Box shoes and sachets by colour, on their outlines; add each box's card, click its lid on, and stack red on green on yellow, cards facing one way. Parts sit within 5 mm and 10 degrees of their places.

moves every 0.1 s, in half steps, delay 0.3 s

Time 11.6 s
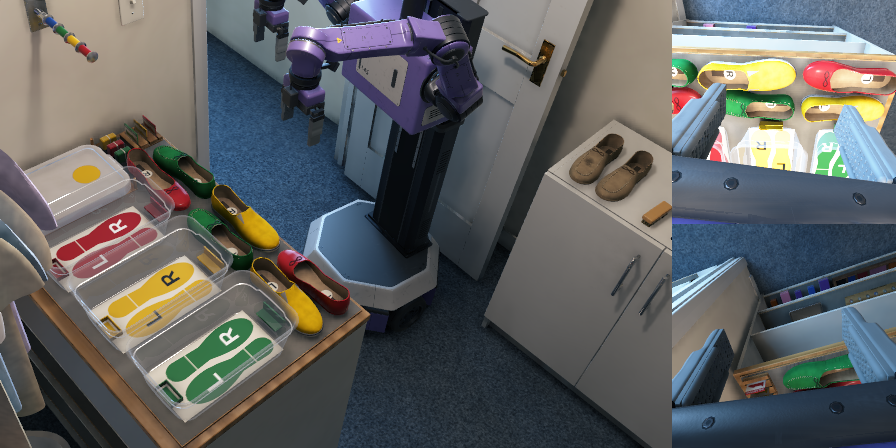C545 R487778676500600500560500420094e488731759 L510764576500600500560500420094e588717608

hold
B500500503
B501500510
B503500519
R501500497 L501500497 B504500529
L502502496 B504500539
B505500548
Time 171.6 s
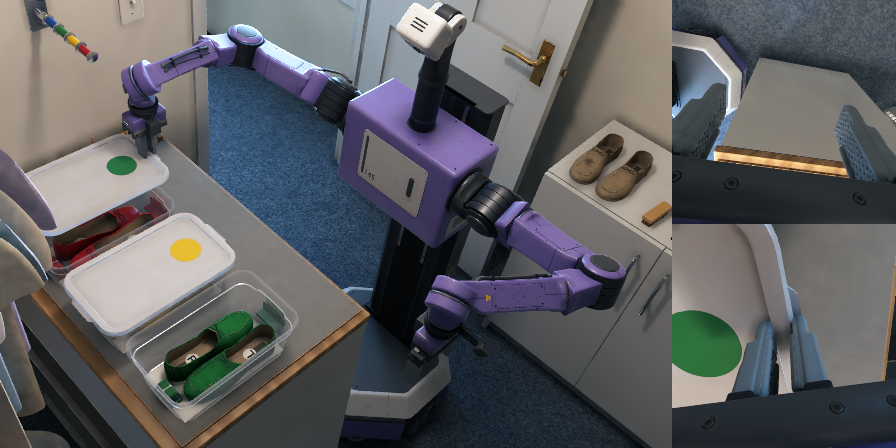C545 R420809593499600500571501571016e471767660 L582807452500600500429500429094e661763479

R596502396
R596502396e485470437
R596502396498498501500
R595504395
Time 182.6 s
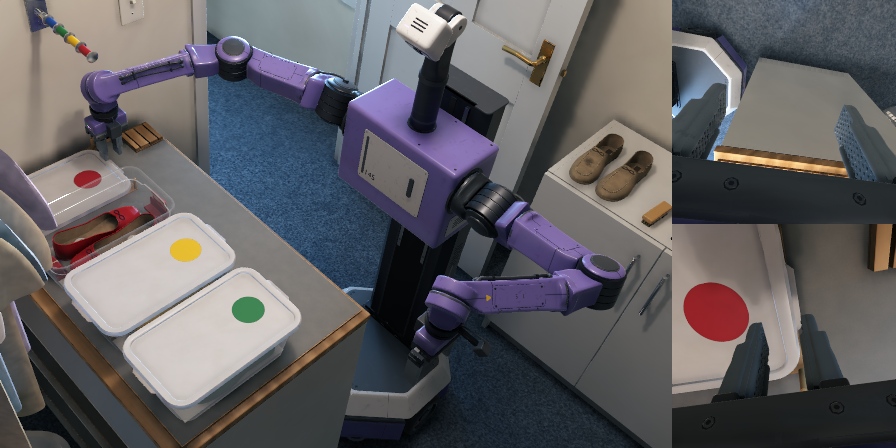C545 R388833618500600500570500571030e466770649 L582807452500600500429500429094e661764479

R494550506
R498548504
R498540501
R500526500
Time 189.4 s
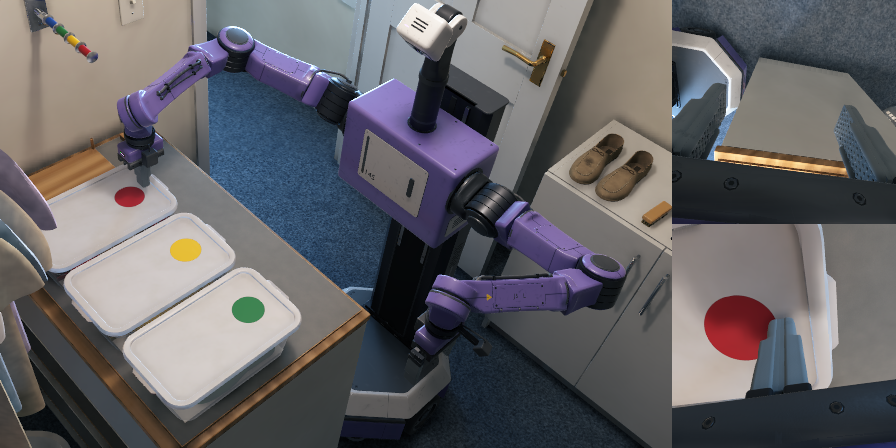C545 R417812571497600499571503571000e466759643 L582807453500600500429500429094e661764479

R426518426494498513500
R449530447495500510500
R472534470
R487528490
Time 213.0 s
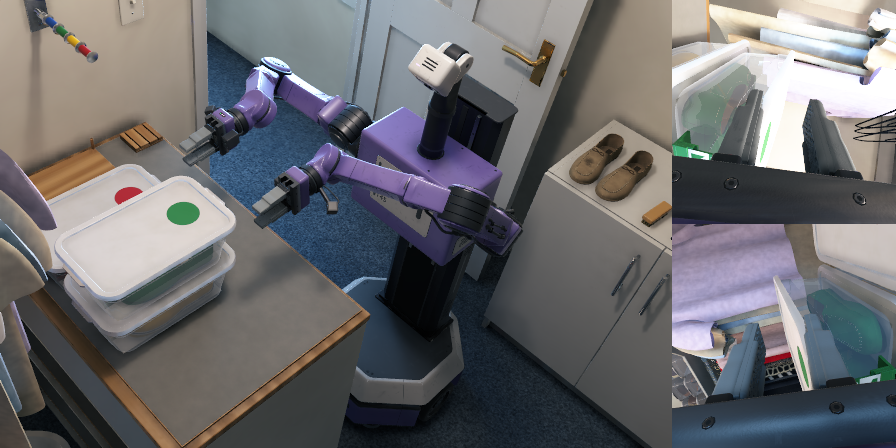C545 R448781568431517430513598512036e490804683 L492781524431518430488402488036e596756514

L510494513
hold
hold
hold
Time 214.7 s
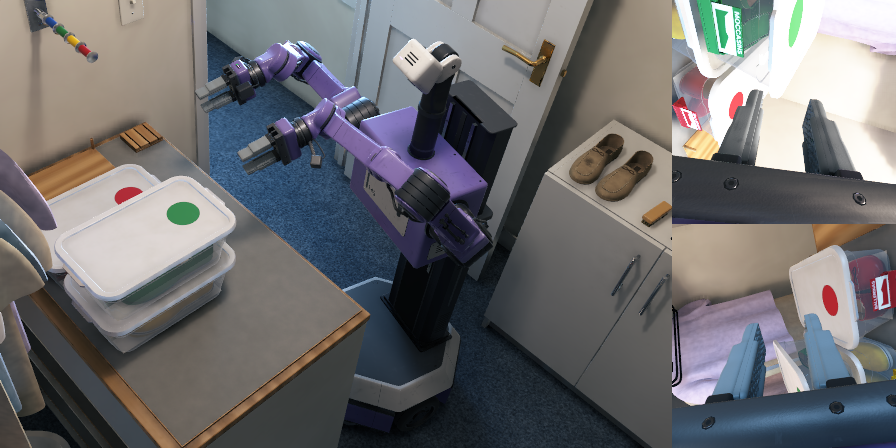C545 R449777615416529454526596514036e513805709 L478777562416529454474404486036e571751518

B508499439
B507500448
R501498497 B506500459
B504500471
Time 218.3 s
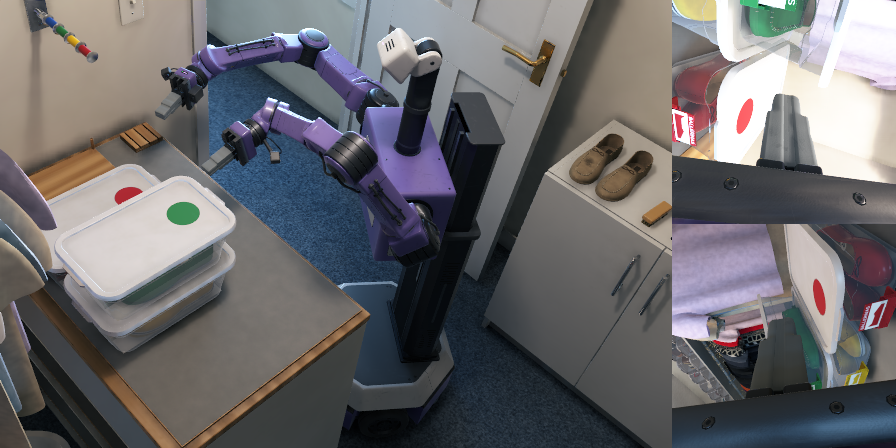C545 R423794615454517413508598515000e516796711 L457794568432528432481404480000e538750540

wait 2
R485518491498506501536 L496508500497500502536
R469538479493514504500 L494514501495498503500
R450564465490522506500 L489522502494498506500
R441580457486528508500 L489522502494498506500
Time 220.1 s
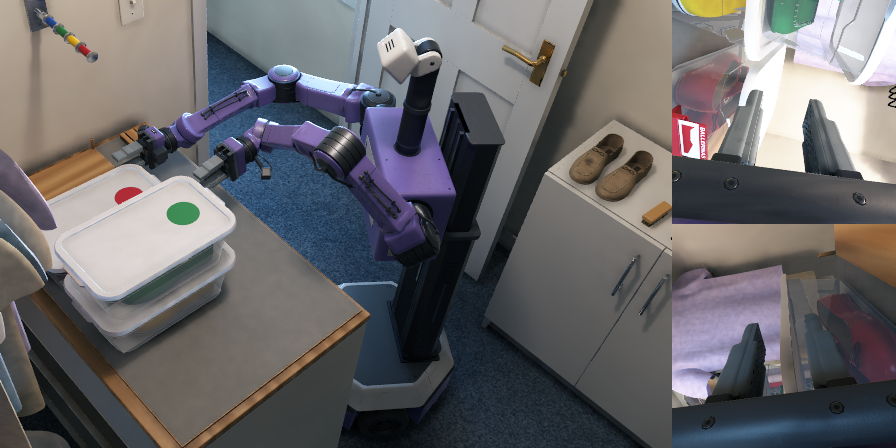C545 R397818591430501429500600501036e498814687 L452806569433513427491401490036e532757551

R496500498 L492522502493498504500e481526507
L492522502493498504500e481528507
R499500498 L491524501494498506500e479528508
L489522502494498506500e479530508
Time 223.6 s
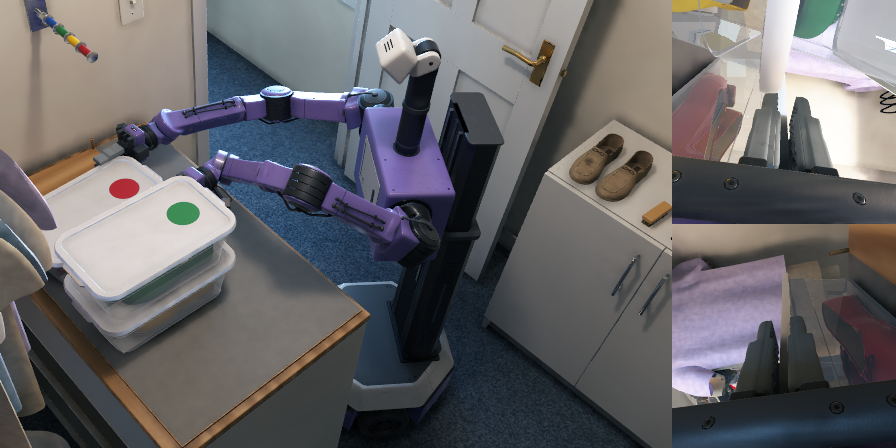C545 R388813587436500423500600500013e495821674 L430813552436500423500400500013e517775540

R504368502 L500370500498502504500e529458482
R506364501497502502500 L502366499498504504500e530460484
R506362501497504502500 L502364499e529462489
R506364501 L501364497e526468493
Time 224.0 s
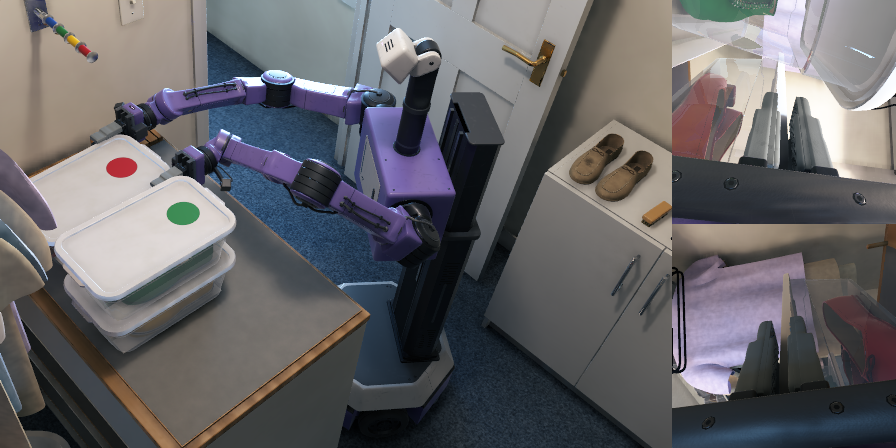C545 R388794587435500424500600500013e494809675 L430794552435500424500400500013e521768537

R506364501 L502364499499502503500e524472497
R509366499498502504500 L504366495499502503500e522476498
R525380483498504504500 L521382477
R546400460 L541402456498504504500
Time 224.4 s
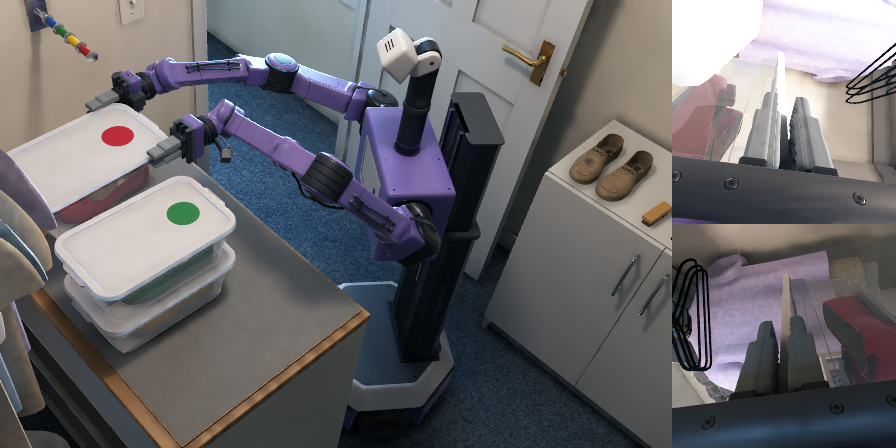C545 R389770588434500425500600499013e495794672 L430770551434500425500400500013e526761535

R571436433 L568438430
R590468414498502501500 L585470413e569464399
R599492404 L593492403498500501500e576476387
R602502402500502500500 L594500400500500500500e579490388
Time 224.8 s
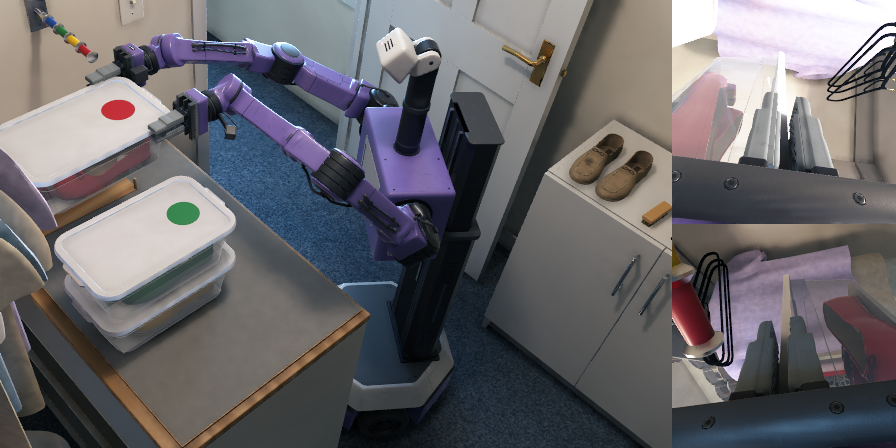C545 R394750584432499426499600499013e497781666 L434751547432499427501400501013e532755531

R601504405 L594500400500500500500e582500393
R602502407 L593502403e584512397
R602500409501502502500 L593502403498500501500e575534393
R595502414 L588506406e559562389
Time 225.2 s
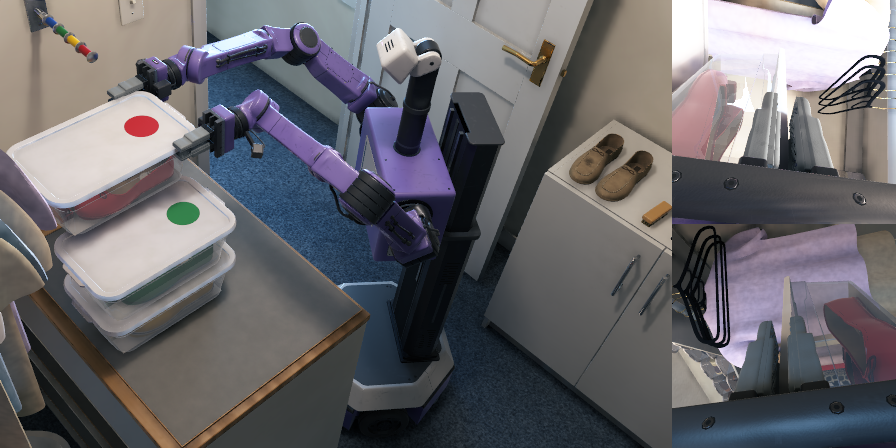C545 R410748567431499427499600499013e507764665 L450749529430499428501400501013e546750511

R574516433499502503500 L569520425e534570406
R548532456 L544534449e518556437
R522528482498500501500 L520530476
R508514498 L506516494
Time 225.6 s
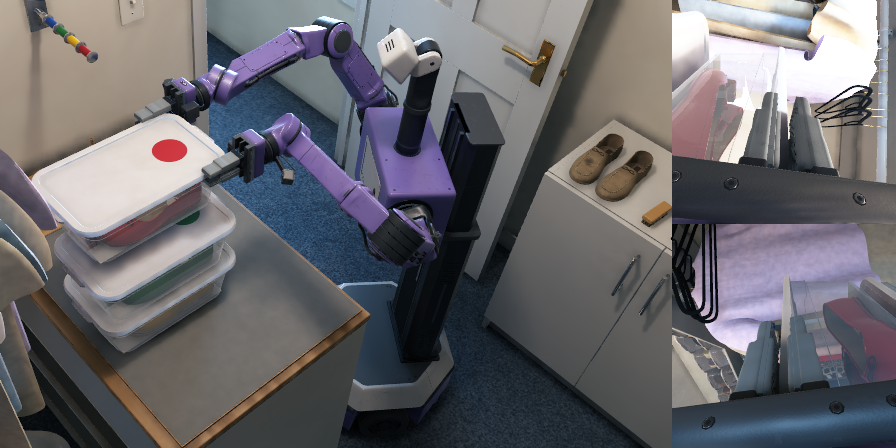C545 R427749550430499428499600499013e526747648 L467749513429499430501400501013e560756491

hold
hold
hold
hold
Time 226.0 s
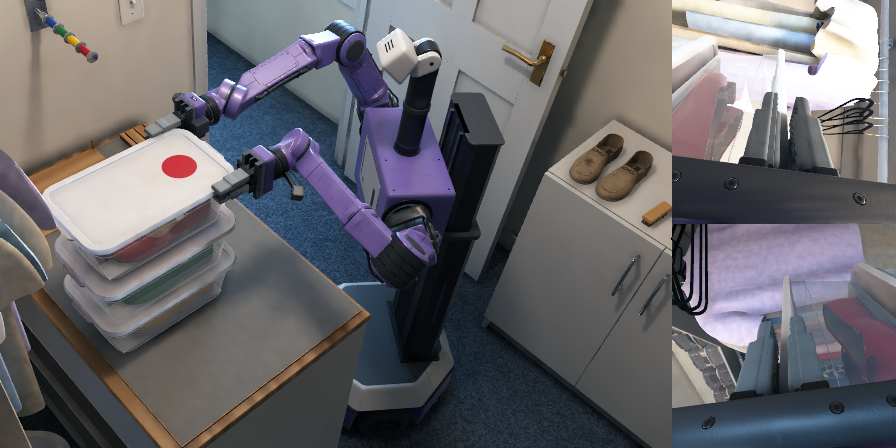C545 R431754547430499429499600500013e534745640 L471754508429499429501400501013e563763483

hold
hold
hold
hold
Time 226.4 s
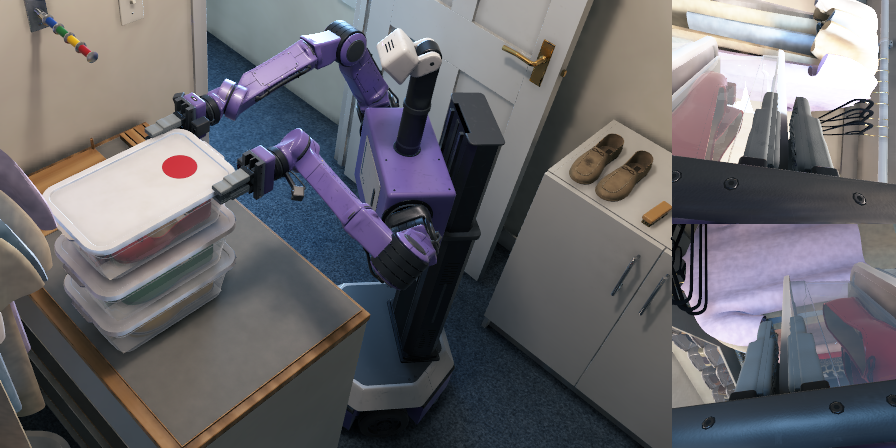C545 R431754546430499429499600500013e534745640 L471754508429499429501400501013e563763483

hold
hold
hold
hold
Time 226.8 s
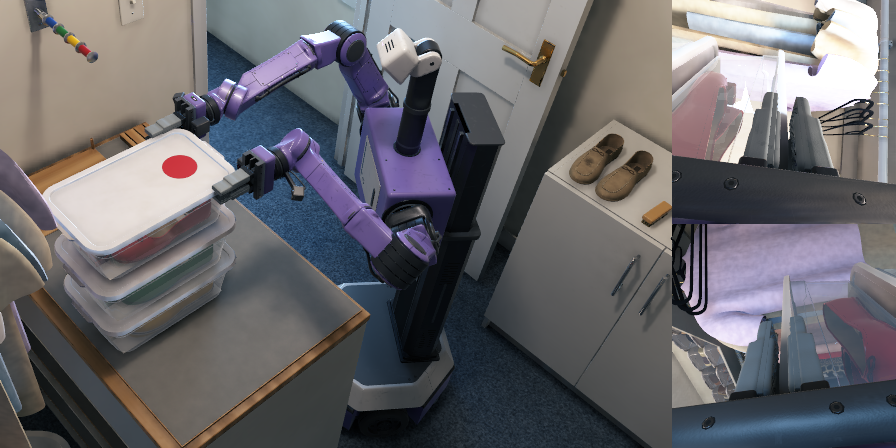C545 R431754546430499429499600500013e534745640 L471754508430499429501400501013e563763483

hold
hold
hold
hold
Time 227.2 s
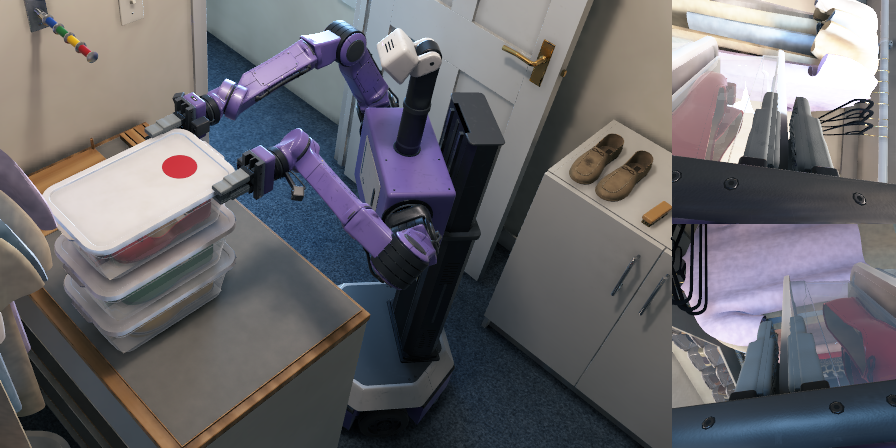C545 R431754546430499429499600500013e534745640 L471754508430499429501400501013e563763483

hold
hold
hold
hold
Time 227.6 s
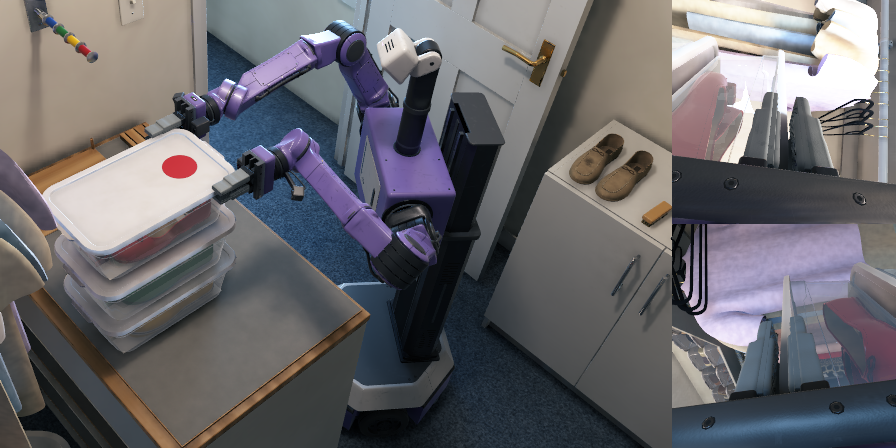C545 R431754546430499429499600500013e534745640 L471754508430499429501400501013e563763483

hold
hold
hold
hold
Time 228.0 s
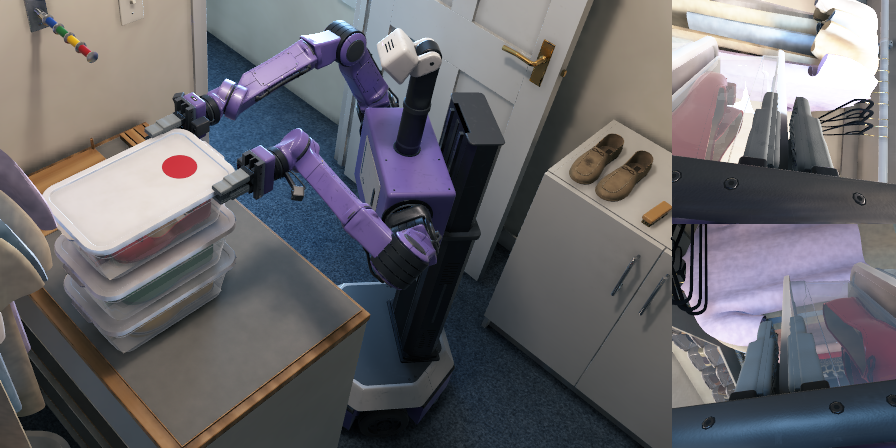C545 R431753546430499429499600500013e534745640 L471754508430499429501400501013e563763483

hold
hold
hold
hold
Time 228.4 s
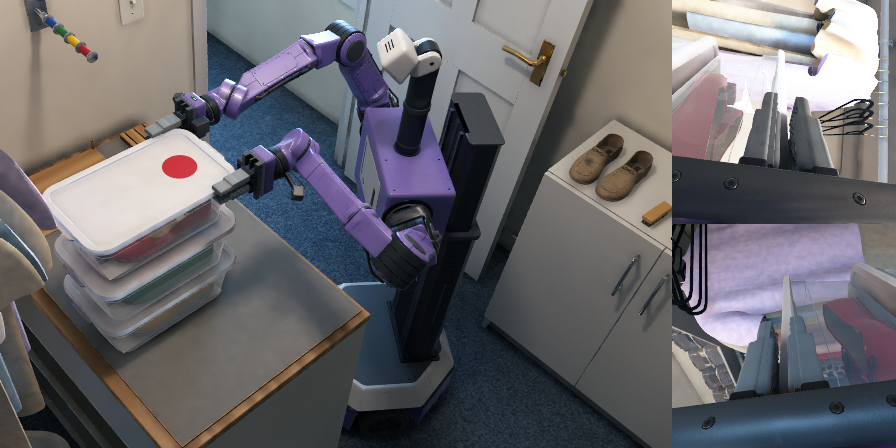C545 R431753546430499429499600500013e534745640 L471754508430499429501400501013e563763483

hold
hold
hold
hold
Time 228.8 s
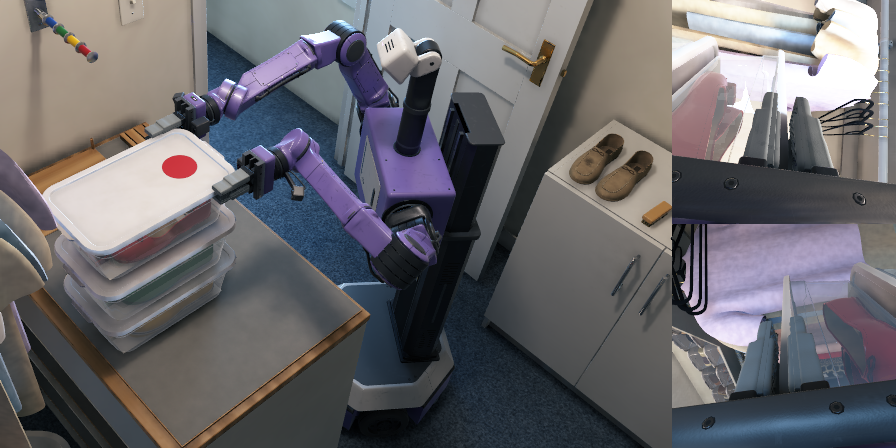C545 R431753546430499429499600500013e534745640 L471754508430499429500400501013e563763483

hold
hold
hold
hold
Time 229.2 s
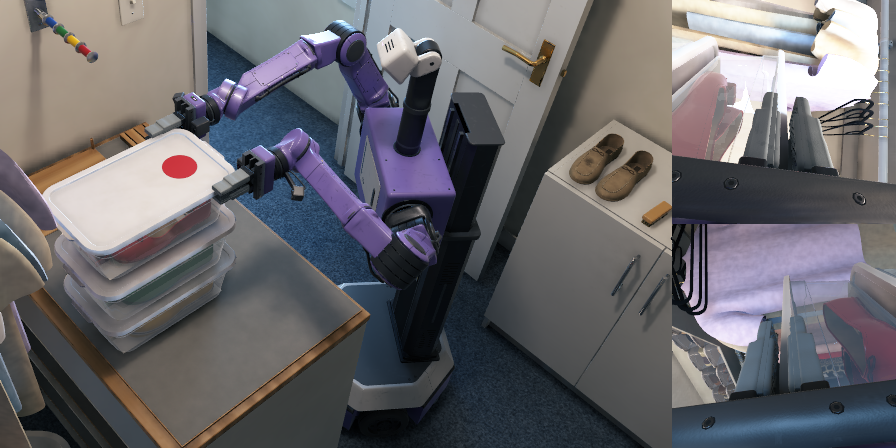C545 R431753546430499429499600500013e534745640 L471754508430499429500400501013e563763483

hold
hold
hold
hold
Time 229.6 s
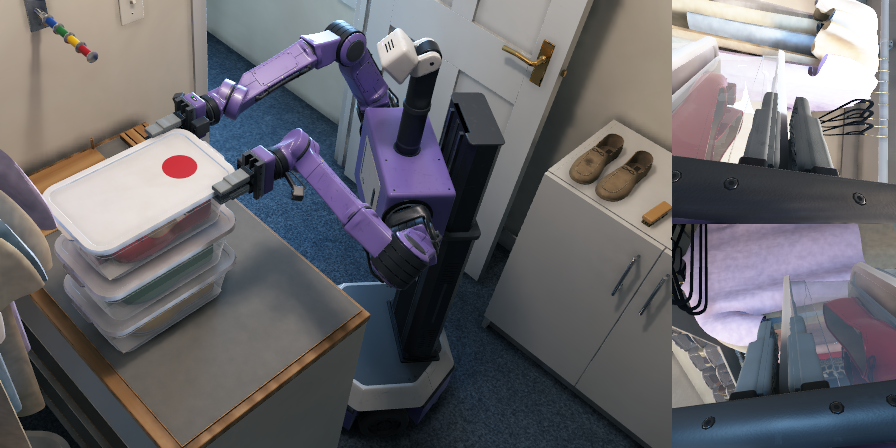C545 R431753546430499429499600500013e534745640 L471754508430499429500400501013e563763483

hold
hold
hold
hold
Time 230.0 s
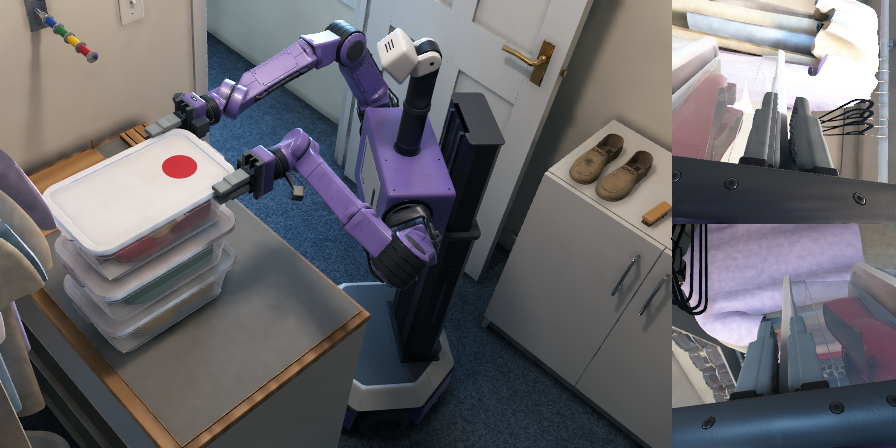C545 R431753546430499429499600500013e534745640 L471754508430499429500400501013e563763483

hold
hold
hold
hold
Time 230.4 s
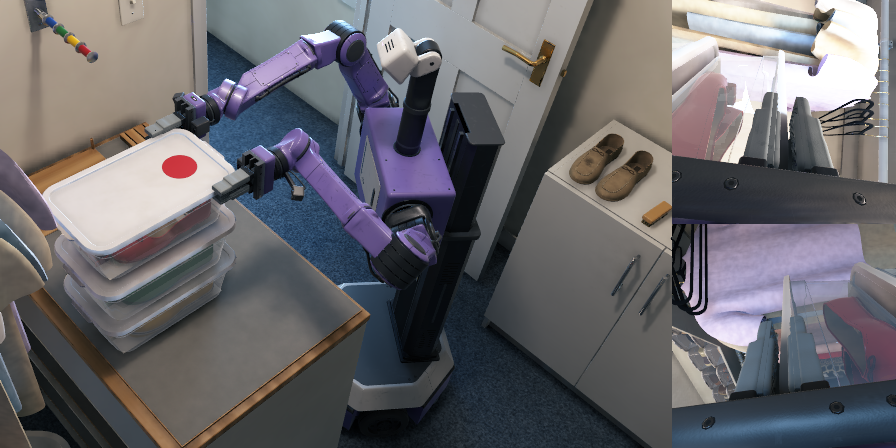C545 R431753546430499429499600500013e534745640 L471754508430499429500400501013e563763483

hold
hold
hold
hold
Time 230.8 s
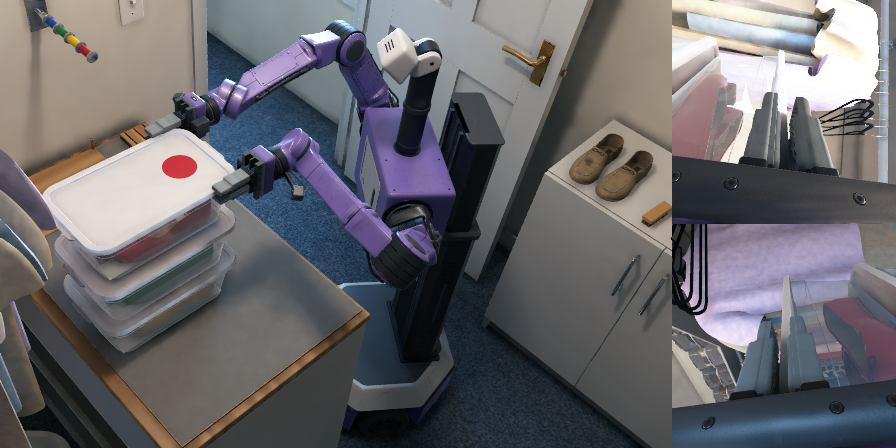C545 R431753546430499429499600500013e534745640 L471754508430499429500400501013e563763483

hold
hold
R504504500 L501504497499500503500
R504510500498500501500 L501510497
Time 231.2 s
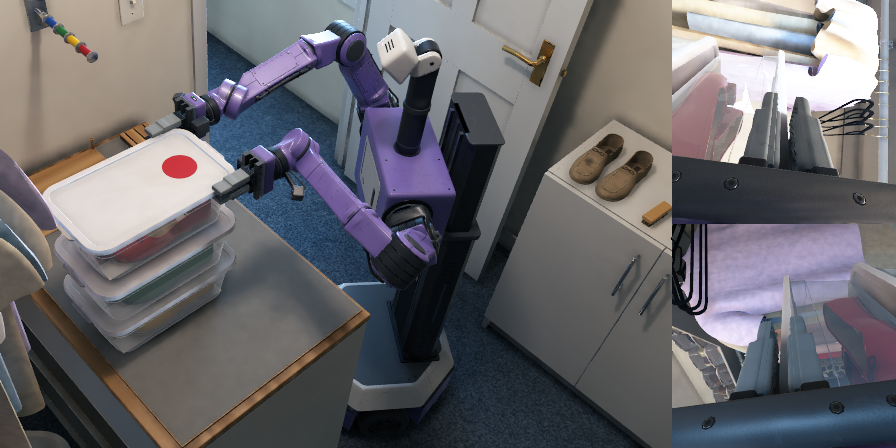C545 R431753546430499429499600500013e534745640 L471754508430499429500400501013e563763483

R504516500 L501516497
R504516500 L501514497
R504514502 L502512499498500501500
R504512502500500500500 L501510502500498500500
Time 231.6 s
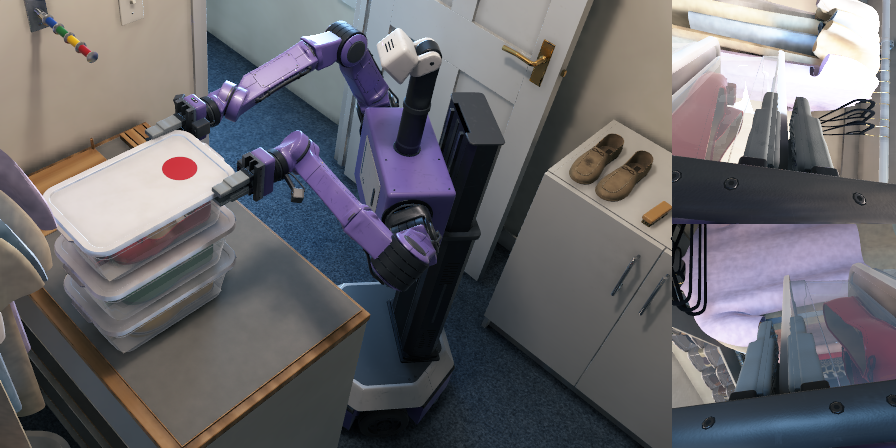C545 R431755546429499429499600500013e534745639 L471755508429499429501400500013e563764482

R504508502 L503508501
R503506501 L500506500502498499500
R500504500502498499500 L500504500
R500502500502498499523 L500504500502500499523
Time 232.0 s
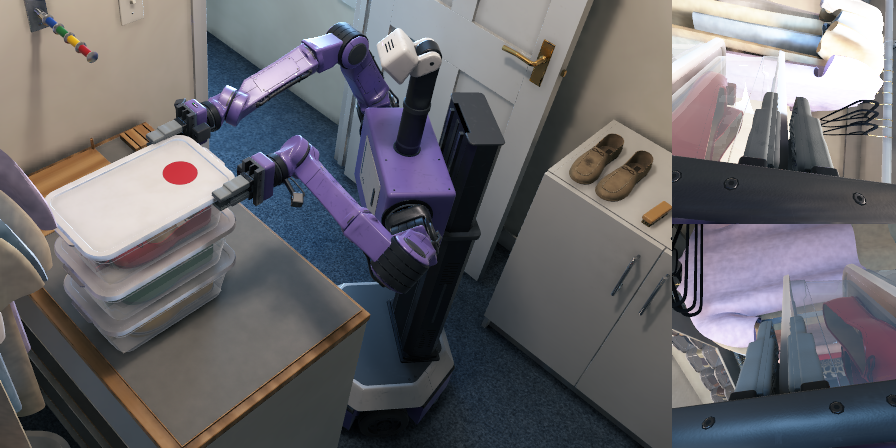C545 R432758546429499429499600500013e535745638 L471758507429499430501400500013e563764481

hold
R500498500 L500500500500500500500
hold
R503498505 L504498502
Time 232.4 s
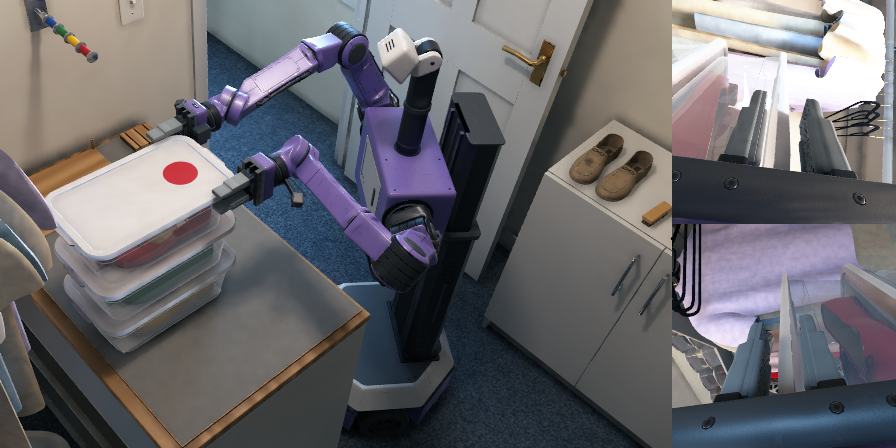C545 R432758546429500429500600500036e535745638 L471759507429500429500400500036e563764481

R510500527 L520498506
R516496556 L541498517
R517486588506494494500 L565490533504500495500e517492501
R514476607513486487500 L578482551508500490500e516480511
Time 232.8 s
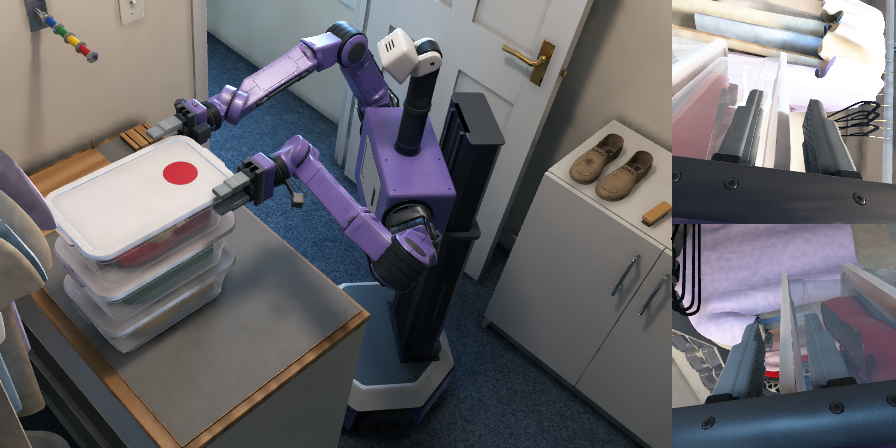C545 R432758547430500429500600500036e534745639 L471758508429500429500400500036e563764481

R505466615519478481500 L576472566514500484500e521460530
R493458622523476481500e382612706 L568468573519498481500e529440548
R484456620523478484500 L565464575521498477500e528436558
R489462601520480487500 L565462575521498477500e527440559
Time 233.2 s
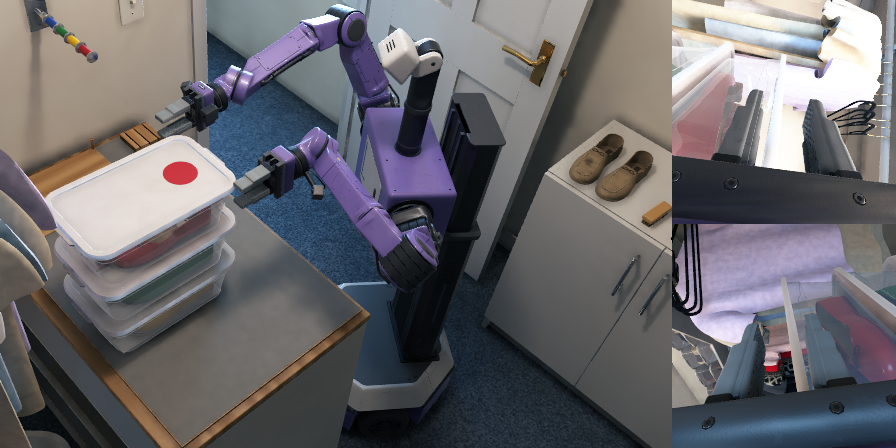C545 R435756561434507426505600505036e533742655 L483757513429505430497400497036e566763482

R499478559 L559468565519500481500e525452553
R501490525505492497500 L546476549515500486500
R500498504 L528486530511500491500
hold
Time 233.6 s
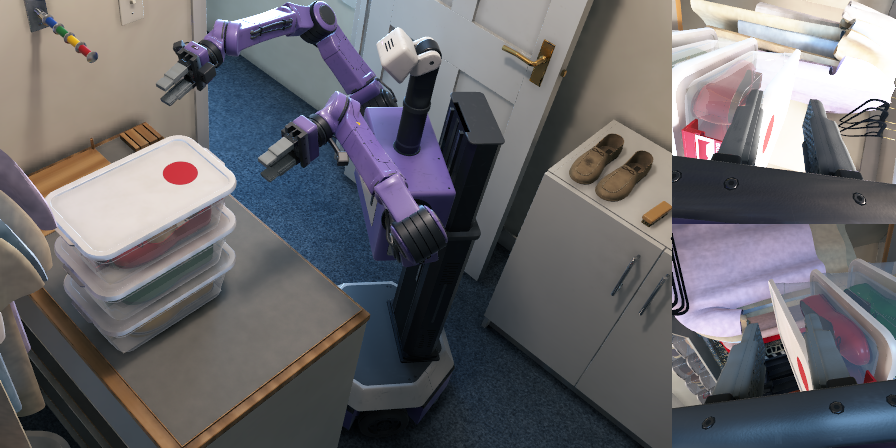C545 R434749580445523420513597519036e517759684 L494750527431522431484402484036e571753490

hold
hold
hold
hold
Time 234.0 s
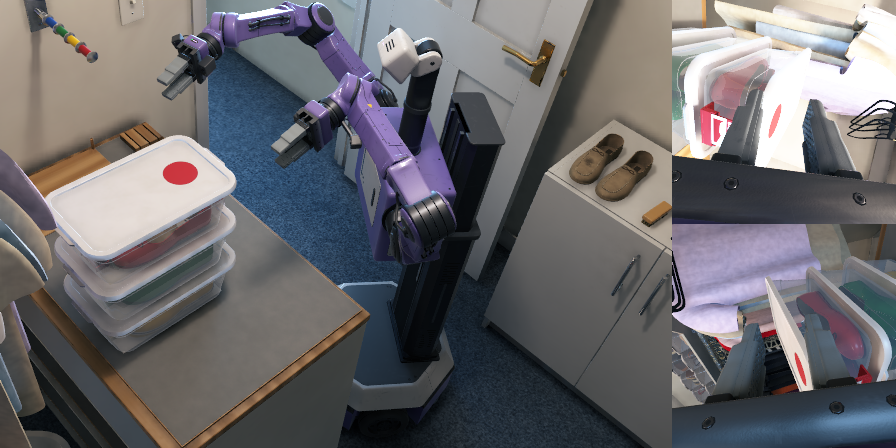C545 R434748582447524419513597520036e516762686 L499748532433530432479405479036e574747497

hold
hold
hold
hold
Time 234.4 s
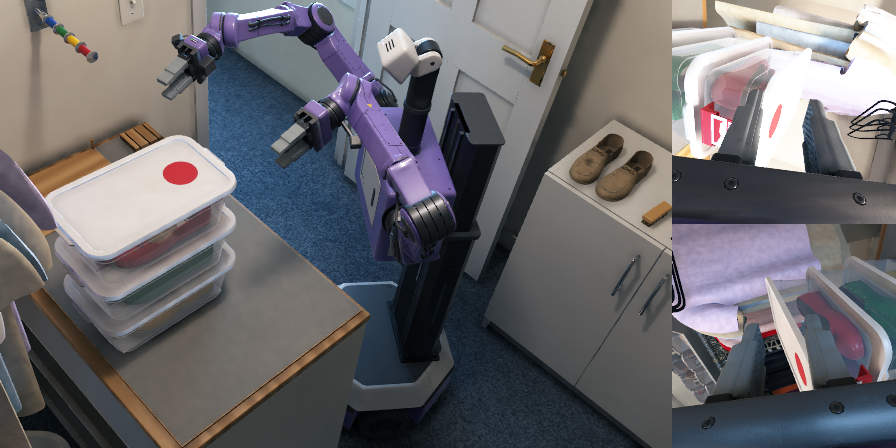C545 R434748582447524419513597520036e516762686 L499748532433530432479405479036e574747497

hold
hold
hold
hold
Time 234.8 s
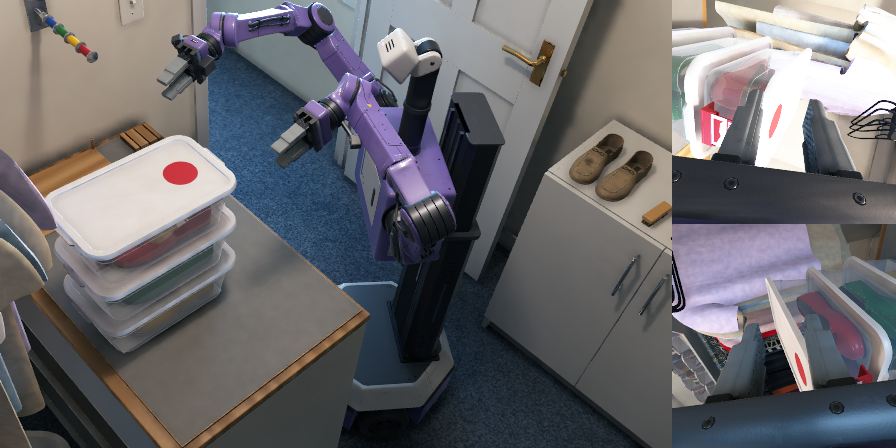C545 R434748582447524419513597520036e516762686 L499748532433530432479405479036e574747497

done
